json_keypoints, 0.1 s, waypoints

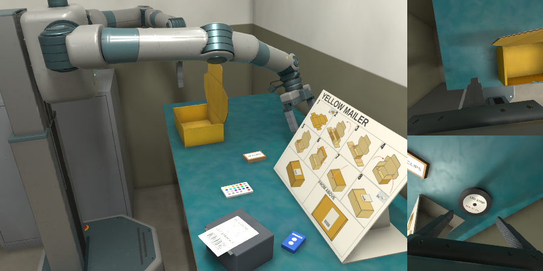R 845 -283 67, 22 -38 -90, 86 50 0, 128. L 477 231 143, 0 -1 -100, 0 -100 1, 0. Base. Camera 232 -1268 612, 20 88 -44, 97 -24 -5
{"right": {"points": [818.6, -237.2, 175.2, 781.0, -320.1, 67.5, 908.8, -245.5, 67.1]}, "left": {"points": [476.9, 231.7, 263.2, 476.6, 221.0, 143.3, 476.5, 241.0, 143.1]}, "base": [0.0, 0.0, 0.000]}

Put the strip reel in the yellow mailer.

{"right": {"points": [810.1, -235.0, 131.6, 771.9, -317.6, 23.9, 900.1, -243.6, 23.4]}, "left": {"points": [476.8, 230.9, 263.2, 476.8, 220.9, 143.2, 476.5, 240.9, 143.2]}, "base": [0.2, 0.0, 0.000]}
